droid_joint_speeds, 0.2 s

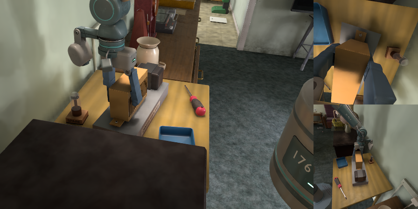R joints 39 51 88 0 42 93, 515 -387 114, 0 0 -100, 74 -67 0, 62. Torso joints 265. Base. Camera 672 227 519, -36 -75 -56, -92 39 7

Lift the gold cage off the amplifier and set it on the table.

[0.00, -0.04, 0.01, 0.00, 0.02, 0.00, 0.44, 0.000, 0.000, 0.000, 0.00]
